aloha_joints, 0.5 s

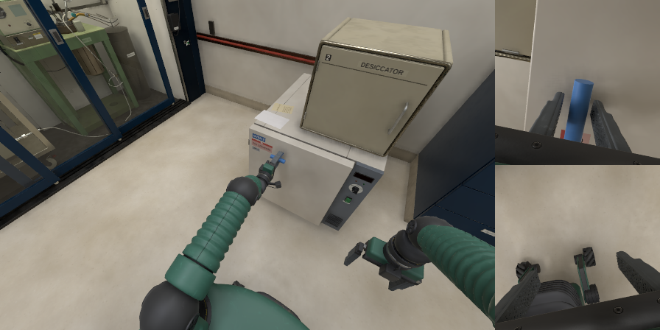R joints -7 12 -4 120 1 48 3, 414 -175 671, 0 0 -100, 0 -100 0, 110. L joints 4 84 -9 70 -6 -65 -81, 800 282 560, 100 0 1, 1 5 -100, 40. Torso joints 319. Base. Head 32 48. Camera 100 42 1304, 57 35 -74, 53 -85 0
[0.078, 1.460, -0.156, 1.216, -0.107, -1.132, -1.417, 0.36, -0.130, 0.212, -0.073, 2.094, 0.020, 0.835, 0.045, 1.00, 0.319, 0.000, 0.000, 0.000, 0.554, 0.838]

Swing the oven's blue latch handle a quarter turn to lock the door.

[0.067, 1.373, -0.168, 1.505, -0.103, -1.331, -1.433, 0.78, -0.130, 0.213, -0.073, 2.094, 0.020, 0.835, 0.045, 1.00, 0.318, 0.000, 0.000, 0.000, 0.552, 0.838]
